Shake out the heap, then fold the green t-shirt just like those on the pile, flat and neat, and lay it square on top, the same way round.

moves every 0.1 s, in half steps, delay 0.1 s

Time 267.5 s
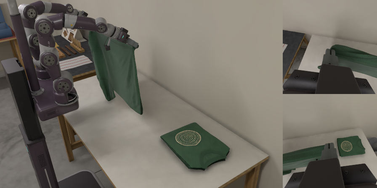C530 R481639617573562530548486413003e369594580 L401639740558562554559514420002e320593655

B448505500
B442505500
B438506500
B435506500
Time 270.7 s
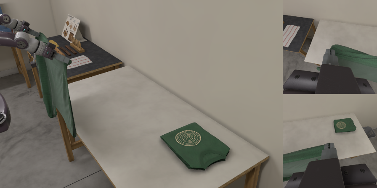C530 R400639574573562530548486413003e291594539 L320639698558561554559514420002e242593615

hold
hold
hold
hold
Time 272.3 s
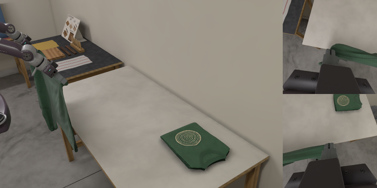C530 R390670569551584520551490415003e300595541 L311670692540584538556511418002e249595623

R489582491489500520500e531502508 L488580492486500517500e535506543
R492580494490500519500e557506517 L489580494486500515500e522502526
R492580494492500518500e536502511 L489580494486500515500e539510548
R492580494493500517500e563512517 L490578495488500513500e526504530
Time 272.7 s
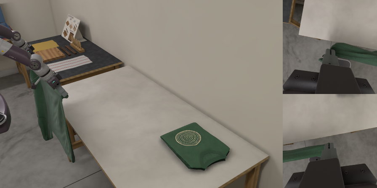C530 R388688567537592514553492415003e312597544 L309688691529591528555508417002e257597632

R493578495495500515500e539504511 L490580495488498513500e543518550
R492580494493502517500e564522519 L492578494488498513500
R493580495493502517500e571524520 L492578494489500512500e529510533
R495578497492500515500 L493578495489500512500e542536548
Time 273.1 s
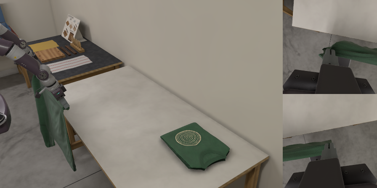C530 R387706566525596509553494415003e327601548 L307706690519596519555506417002e266602643

R493578495493500514500 L493578495488500513500e546540553
R495576497495500510500 L496576498492500509500e543540550
R496576498497500505500 L497576500497500503500e539542545
R501576502500500503500 L500574500498500501500e538546544
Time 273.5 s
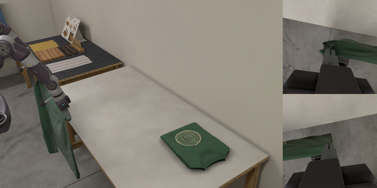C530 R386724566516599505553496416003e341610553 L307724689511599512554504416002e276611654

R505576503 L504576502e540550542
R508576503500500500500 L507576505500500500500e540554542
R511574506498500501500 L508574506500500500500
R512574508 L509574508498500501500
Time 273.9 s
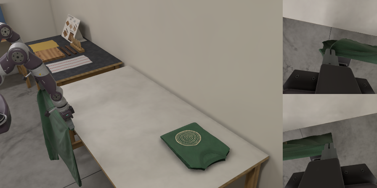C530 R388741567514599505554496416003e353622557 L308741690510599511554504416002e284623663

R511568506500500500500 L511568506
R505540503 L507540505
R502512499
hold
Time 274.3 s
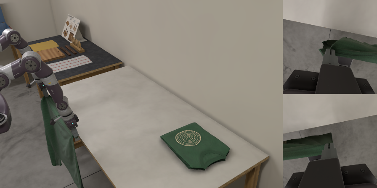C530 R390753568513599504553496416003e359630559 L311753692509599510554503416002e289631668

L496496498
hold
hold
R503498500
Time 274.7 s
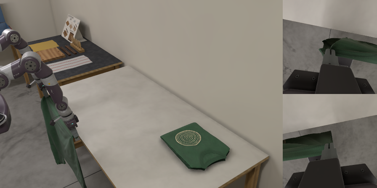C530 R390753568514599504553496416003e359630559 L311753692510599510554503416002e289631668

L498498501
L498498501
hold
hold
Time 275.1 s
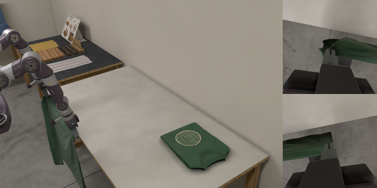C530 R390753568514599504553496416003e359630559 L311753692510599510554503416002e289631668

hold
hold
hold
hold
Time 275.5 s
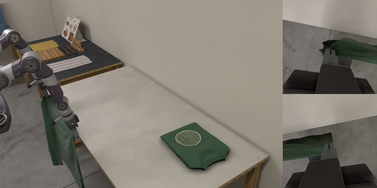C530 R390753568514599504553496416003e359630559 L311753692510599510554503416002e289631668

hold
hold
hold
hold
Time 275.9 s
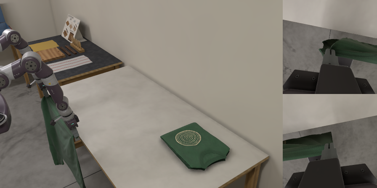C530 R390753568514599504553496416003e359630559 L311753692510599510554503416002e289631668

hold
hold
hold
hold
hold
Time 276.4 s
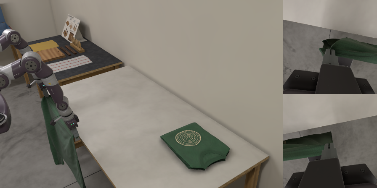C530 R390753568514599504553496416003e359630559 L311753692510599510554503416002e289631668

hold
hold
hold
hold
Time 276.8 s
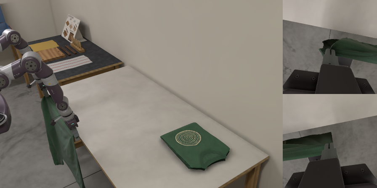C530 R390753568514599504553496416003e359630559 L311753692510599510554503416002e289631668

hold
hold
hold
hold
R505480503 L504482505
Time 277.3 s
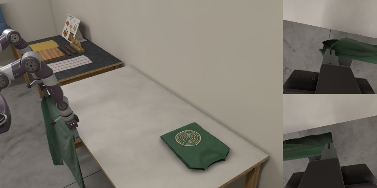C530 R390753568514599504553496416003e359630559 L311753692510599510554503416002e289631668

R514464509 L514466509
R515460511 L515458511
R516460510500498500500 L515458511
R516458510 L518460511
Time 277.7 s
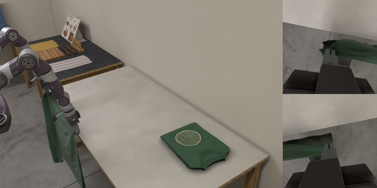C530 R394745571514599504554496416003e356625559 L314745694510599510554503416002e287626665

R514464509 L516462510
R508478506 L508476506
R503490500
hold
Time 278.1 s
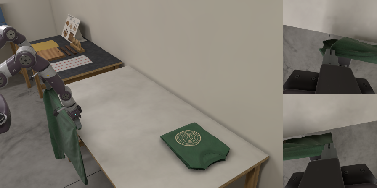C530 R396740572514599504554496416003e354623559 L317740696510599510554503416002e286624664

hold
hold
hold
R496500498
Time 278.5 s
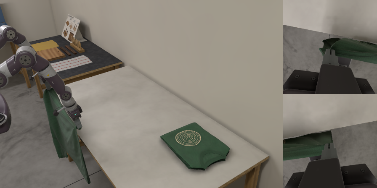C530 R396740572514599504554496416003e354623558 L317740696510599510554503416002e286624664

L496496498
R496498498
hold
hold
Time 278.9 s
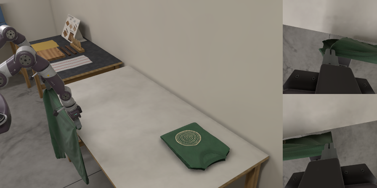C530 R396740572514599504554496416003e354623558 L316740696510599510554503416002e286624663

hold
hold
L499498498
B503500500
